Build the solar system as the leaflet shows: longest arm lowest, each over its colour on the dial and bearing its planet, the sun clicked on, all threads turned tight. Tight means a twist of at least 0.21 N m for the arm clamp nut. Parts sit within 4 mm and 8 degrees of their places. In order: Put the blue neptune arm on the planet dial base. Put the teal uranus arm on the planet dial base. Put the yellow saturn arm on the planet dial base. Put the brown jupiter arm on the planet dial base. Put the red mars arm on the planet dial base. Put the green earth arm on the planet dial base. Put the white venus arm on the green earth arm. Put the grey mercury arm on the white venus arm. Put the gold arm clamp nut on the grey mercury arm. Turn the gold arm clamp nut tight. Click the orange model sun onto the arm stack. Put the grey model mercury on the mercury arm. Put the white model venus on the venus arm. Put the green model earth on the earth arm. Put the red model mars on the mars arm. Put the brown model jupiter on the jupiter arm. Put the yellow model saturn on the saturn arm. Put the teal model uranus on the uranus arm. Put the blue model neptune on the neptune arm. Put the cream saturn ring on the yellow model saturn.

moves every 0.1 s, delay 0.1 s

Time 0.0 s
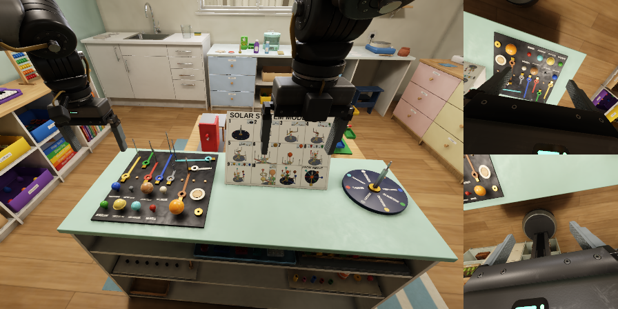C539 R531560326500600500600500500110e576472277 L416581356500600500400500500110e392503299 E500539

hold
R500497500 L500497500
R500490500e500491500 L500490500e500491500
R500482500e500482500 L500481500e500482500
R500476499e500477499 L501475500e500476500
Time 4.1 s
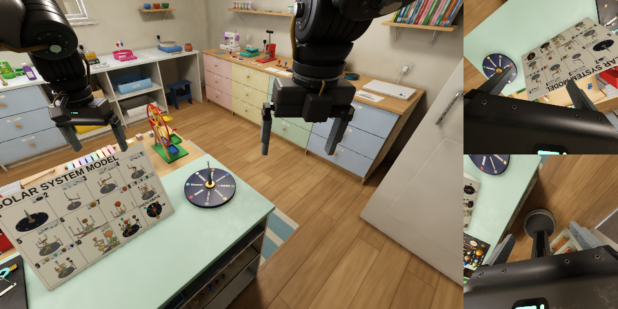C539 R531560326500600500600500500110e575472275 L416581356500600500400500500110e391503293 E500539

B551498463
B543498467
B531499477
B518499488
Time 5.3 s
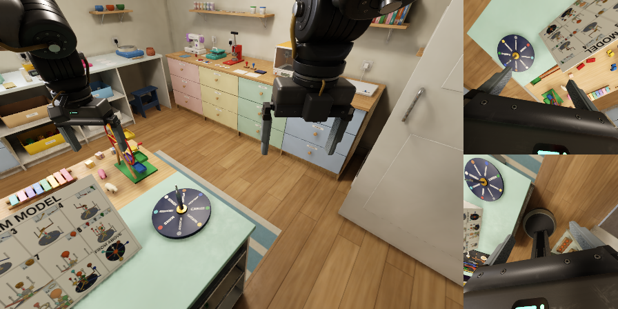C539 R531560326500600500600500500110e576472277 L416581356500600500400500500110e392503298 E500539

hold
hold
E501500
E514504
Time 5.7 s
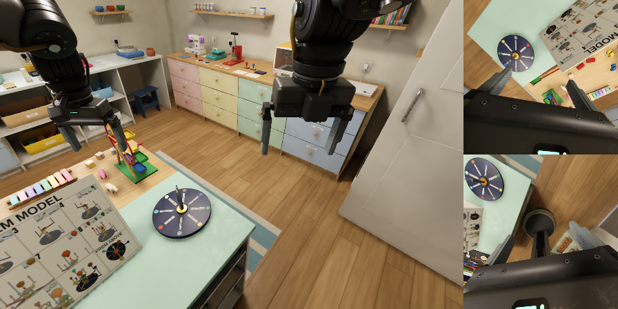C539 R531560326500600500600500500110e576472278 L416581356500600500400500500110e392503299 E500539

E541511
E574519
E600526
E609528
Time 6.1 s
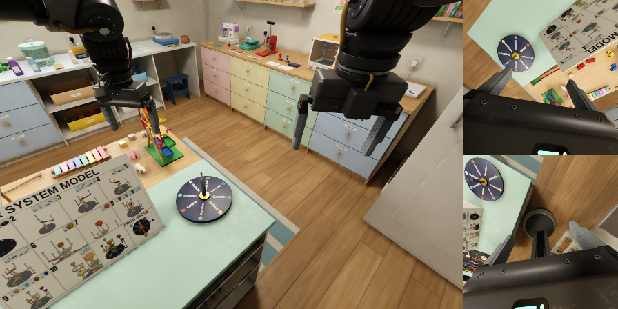C542 R550559319500600500598500481110e584471262 L443580371500600500402500520110e408502320 E511542

E599525
E570518
hold
hold
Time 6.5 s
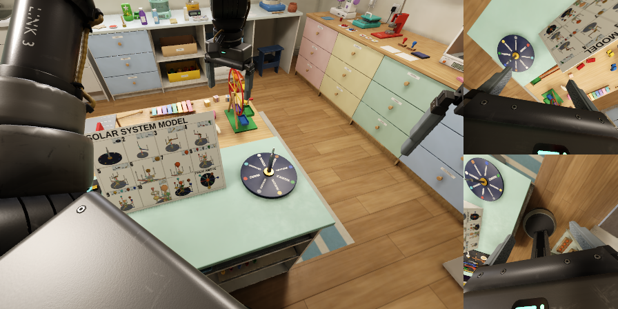C548 R580557294500600500583500444110e591469228 L502578384500600500417500556110e450500350 E534548

hold
hold
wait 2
L499500499
L496505496500502500500
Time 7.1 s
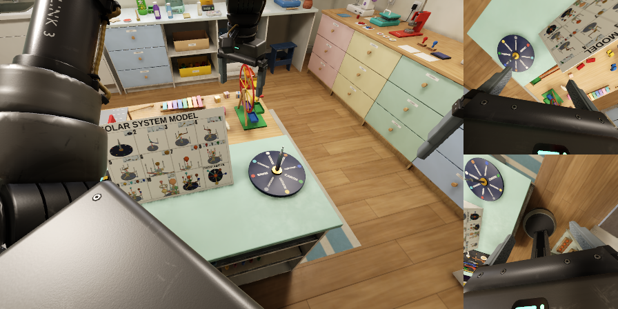C548 R582557292500600500581500442110e591469226 L507578384500600500419500559110e454500351 E536548

L491511493500504500493
L482521487500507500500
L474530481500511500482
L467539476499514500500
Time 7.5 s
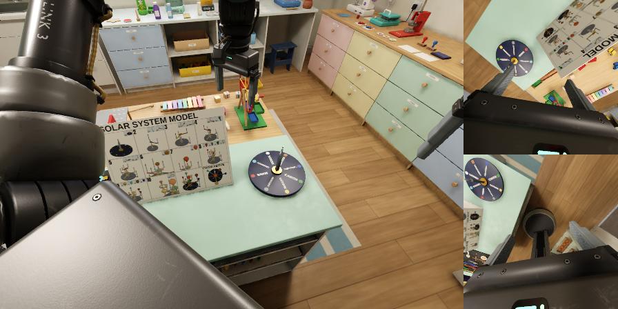C548 R582557292500600500581500442110e590469226 L502584380500600500424500565096e448502353 E536548

L463544473499516501483e463519506
L461546472499517501500e464522505
L460546472498517502481e463533508
L459546473498516502500
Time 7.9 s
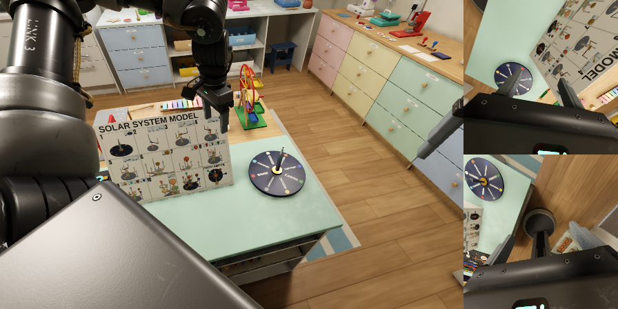C548 R582557292500600500581500442110e591469226 L487602369499600499441500581066e433510355 E536548

L457547475499516502482
L458547477499517501500e466539502
L458547478499517501488e466541499
L457547479499516502500e465542496
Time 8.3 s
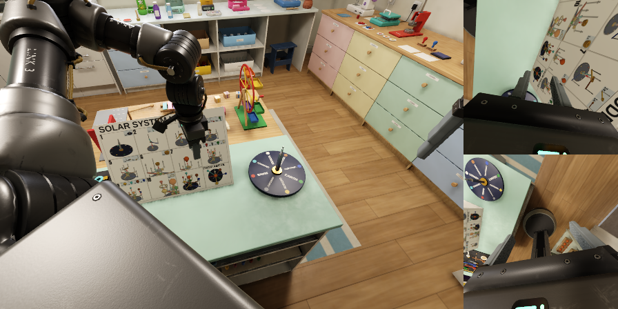C548 R582557292500600500581500442110e591469226 L469622358496600498462500592034e419526357 E536548

L455546480499516502497e463543491
L452538482500517501500
L448529483500519501500
L443518482500521501500
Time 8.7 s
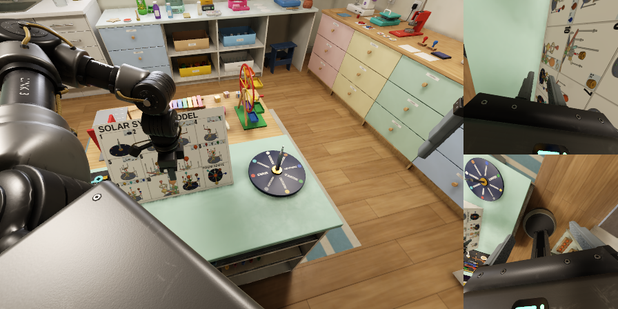C548 R582556292500600500581500442110e590469225 L450639351494600499485500599027e402542353 E536548

L439511481500522501500
Re500499500 L438504481500523501500e438530436
L436501482500524501500e444520430
L432499482501524503500e453502428
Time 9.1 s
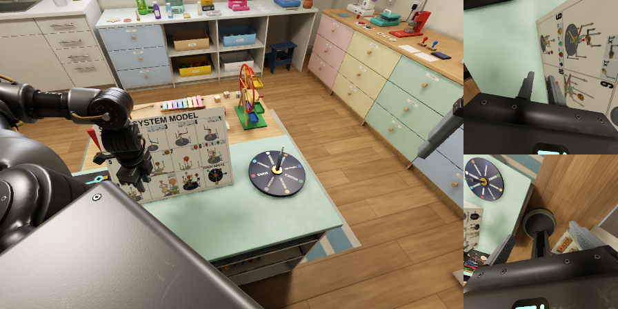C548 R582556292500600500581500442110e591469226 L425644343493600501517501599027e378555333 E536548

Re500500501 L434500482501524503500e462486429
L436501481502523503500e472471433
L436503481502524503500e479469435
L436505481502524502500
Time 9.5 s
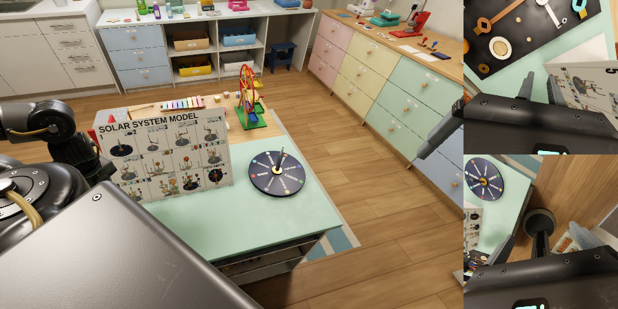C548 R582557292500600500581500442110e591469226 L398645335491599505549500587027e361551303 E536548

L437508481502524502500
L437512479502524502500
L438514479502524502500e498503443
L438514478502524501500e501506450
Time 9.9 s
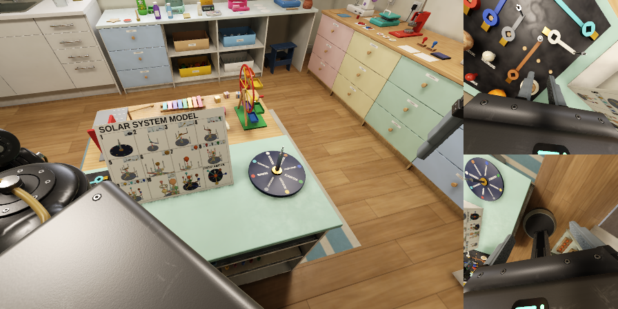C548 R582557292500600500581500442110e591469226 L371648327490599510575500566027e357545277 E536548

Re500499500 L440514478502523501500e502505460
L443514479502522501500e502504473
L448515480502521501500e502505483
Re500501500 L458515484501517501500e501507493
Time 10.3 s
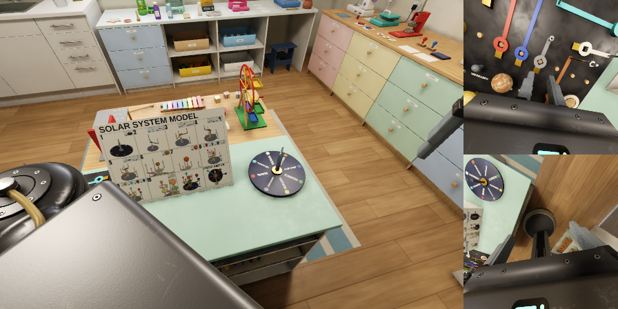C548 R582557292500600500581500442110e591469226 L347655318494599515592500539027e357547261 E536548

L471513489500512500500
L484510495500506500500
L494508498
L498503499500501501500
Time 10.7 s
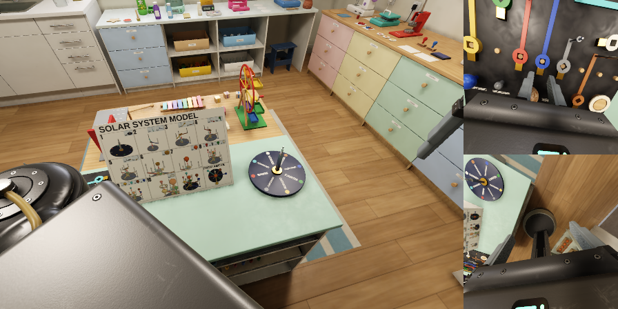C548 R582557292500600500581500442110e591469226 L336660314496599517597499525027e357550259 E536548

hold
L500500500
hold
hold
L501504500
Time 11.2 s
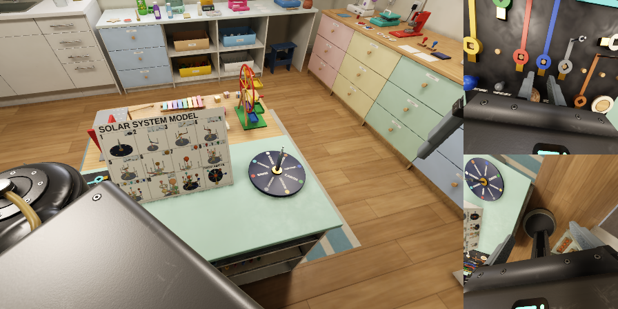C548 R582557292500600500581500442110e591469226 L336660314496599517597500524027e357550260 E536548

L501508501500499500500
L500514501
L500517501
L501515501
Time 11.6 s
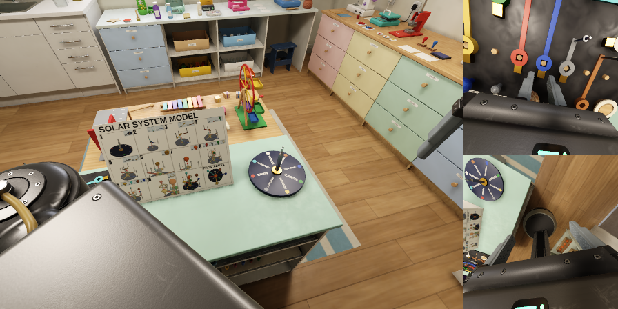C548 R582557292500600500581500442110e591469226 L336664314496599516597500525027e357553261 E536548

L500510501
L500505500
hold
hold
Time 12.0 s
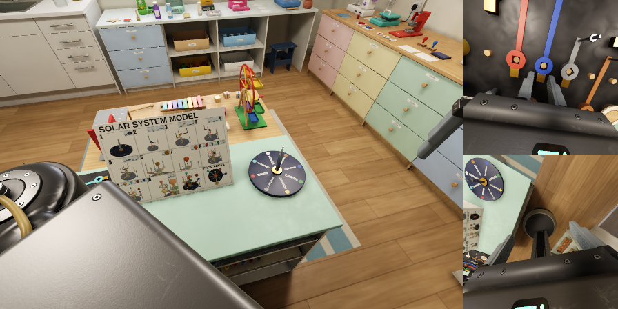C548 R582557292500600500581500442110e591469226 L336668315496599517597500525027e357557262 E536548

L500500499500500500480
hold
hold
L500499500
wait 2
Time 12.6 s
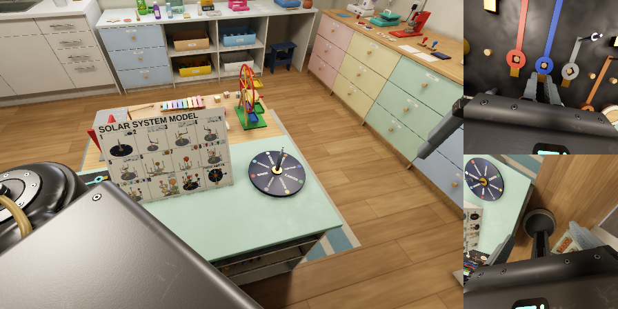C548 R582557292500600500581500442110e591469226 L336668315496599516597500525015e357557262 E536548

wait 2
L500496500
L500492500
L500484500
L501476500
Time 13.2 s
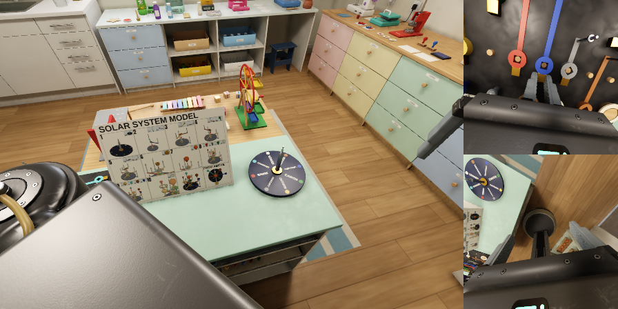C548 R582557292500600500581500442110e591469226 L336666315496599516597500525015e357555262 E536548

L501465499e502477489
L501455499e503471489
L501446500501501500500e505461490
L502442501501503500500e507456492
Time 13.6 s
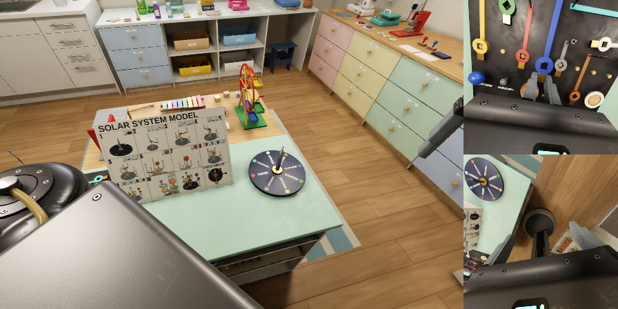C548 R582556292500600500581500442110e590469226 L336650314495598517597500525015e358546258 E536548

L507448503500510499500e508461495
L512459506500519499500
L518474508500530499500
L523487510500538500500
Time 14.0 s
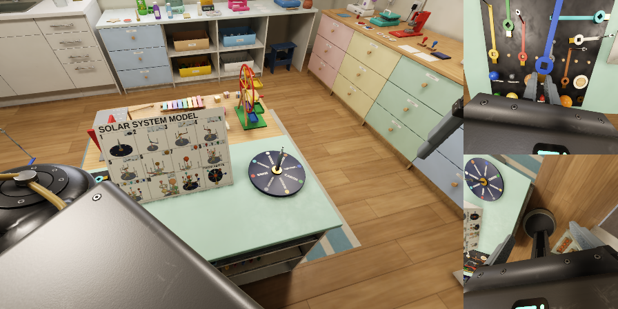C548 R582557292500600500581500442110e590469226 L339631316499598517600500506015e360529256 E536548

L527495511500544500500
L529499511500546500500e501490519
L529500510500547499500e500492521
L529500511500547499500e501491525
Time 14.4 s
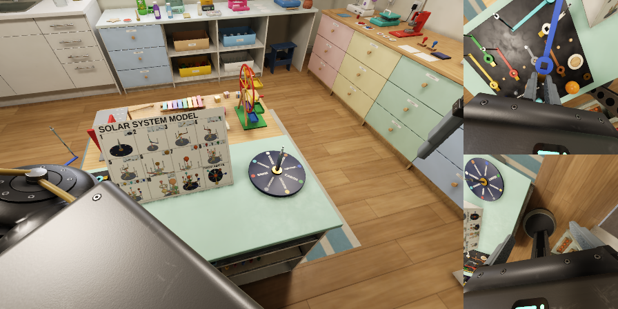C548 R582556292500600500581500442110e591469226 L350628320509599515584500446015e362522262 E536548

L531499511500547500500e502490528
L535500512500546500500
L542500515500543500500
L549500518500538499500
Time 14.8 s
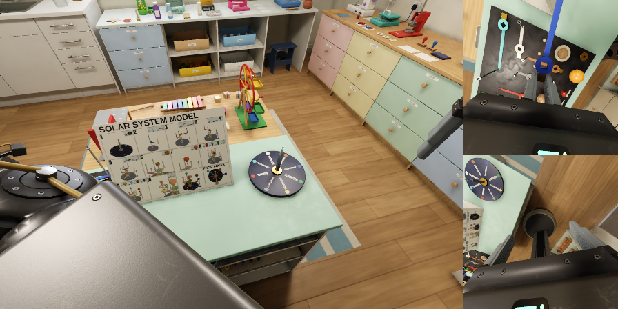C548 R582557292500600500581500442110e591469226 L364629325516599506533500405015e363518273 E536548

L556499521500528499500
L560500522500518499500
L564501523500510500500e501512534
L564502523
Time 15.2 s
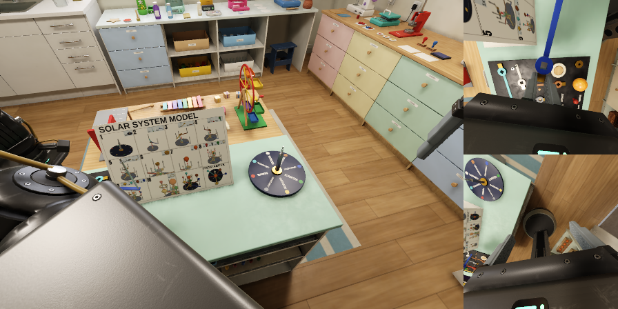C548 R582557292500600500581500442110e591469226 L387629334517599499496500400015e364517288 E536548

L564506522
L563511521
L564515521
L563516519
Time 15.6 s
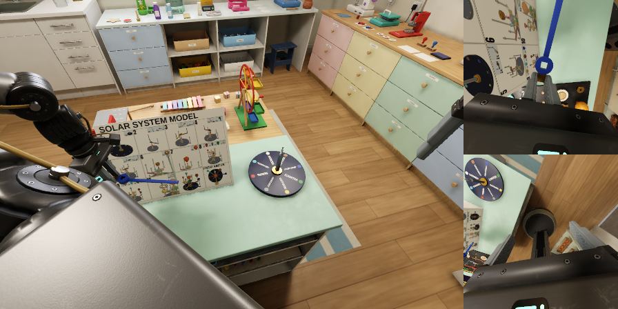C548 R582557292500600500581500442110e591469226 L414632343517599499495500400015e366527305 E536548

L564514519
L564509518
L565502517501498500500
L564496516501497500500
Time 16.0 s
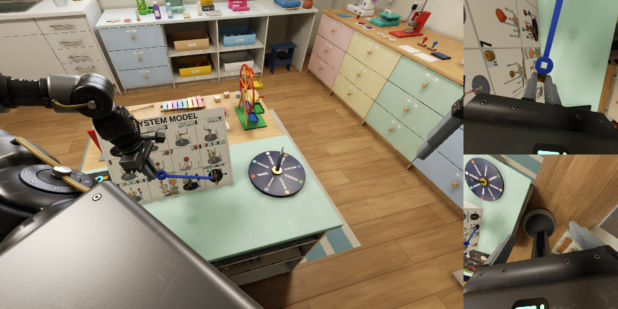C548 R582557292500600500581500442110e591469226 L440637351517598499495500400015e374546327 E536548

L554491514501496500500
L543488511500497500500e536521532
L536487508500497500500e534503528
L540485509500497500500e536490529
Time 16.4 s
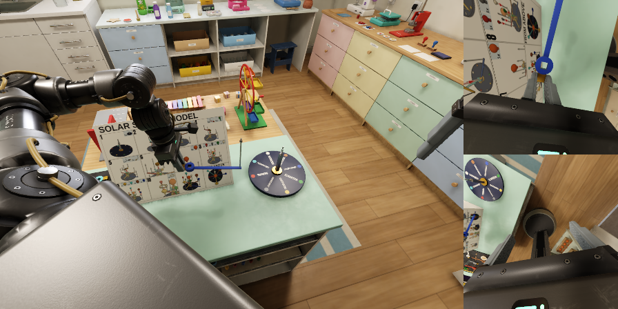C548 R582557292500600500581500442110e590469226 L461633356517598500500500400015e389563344 E536548

L548482512500496500500e545484532
L556482515500495500500e555480534
L562485515500495500500e559475531
Re500500500 L564490516500494500500e563472526
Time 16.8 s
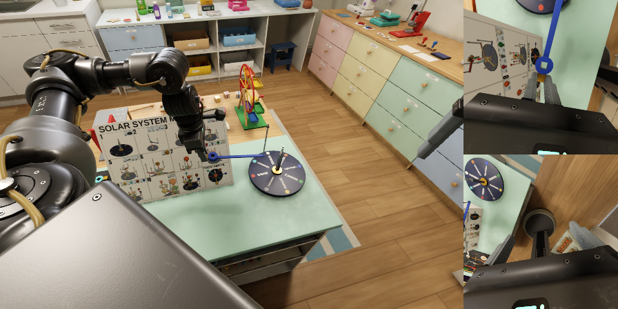C548 R582556292500600500581500442110e591469226 L482627362517599501507500400015e408557357 E536548

L566494516501494500500e565469521
L566498516501494499500e567469514
L566499517501494499500e568474508
L566500517501494499500e566487504
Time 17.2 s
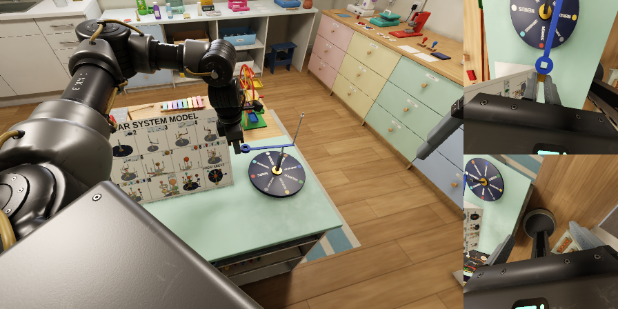C548 R582557292500600500581500442110e591469226 L509625369516599503515500401015e435545366 E536548

L564501515501495499500e564497500
L557503512500495499500e556503497
L545505509500496499500e546505495
L532506506500497499500
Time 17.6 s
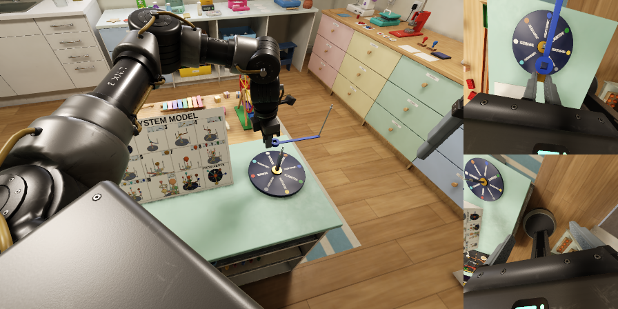C548 R582557292500600500581500442110e590469226 L533625375516599504523500403015e461541366 E536548

L516507503
L506506501
hold
hold
